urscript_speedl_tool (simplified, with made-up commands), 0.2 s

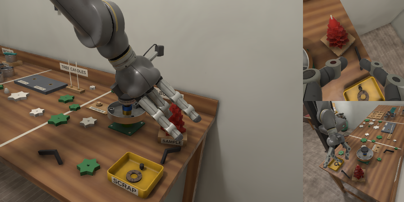R 35 283 535, 50 82 26, 53 -6 -85, 23, tips 0 -24 176, 30 125 157, 0 22 178, -30 123 159. Camera 1239, 2 43 90, 100 -5 0

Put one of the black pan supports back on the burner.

speedl(in_tool([-0.020, 0.041, 0.029, 0.10, 0.13, -0.16]), a=5)
rq_move(215)
set_thumb([0.000, 0.000, 0.000])
set_index([0.000, 0.000, 0.000])
set_middle([0.000, 0.000, 0.000])
set_ring([0.000, 0.000, 0.000])
